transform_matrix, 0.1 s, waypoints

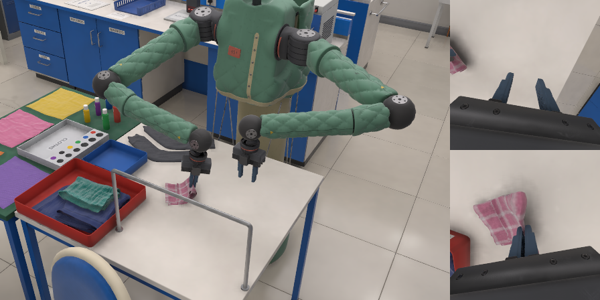R 652 56 55, 7 -13 -99, -53 84 -14, 3. L 631 278 171, 0 0 -100, 0 100 0, 44. Base. Camera 1940 863 1242, -74 -38 -56, -48 87 4
right matrix: -0.848 -0.526 0.067 0.652 -0.530 0.839 -0.126 0.056 0.010 -0.142 -0.990 0.055; gripper: 0.003
left matrix: -1.000 0.005 -0.005 0.631 0.005 1.000 -0.002 0.278 0.005 -0.002 -1.000 0.171; gripper: 0.044
base: 0.000 0.000 0.000

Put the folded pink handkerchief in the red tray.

right matrix: -0.853 -0.517 0.073 0.667 -0.522 0.844 -0.122 0.029 0.002 -0.142 -0.990 0.110; gripper: 0.000
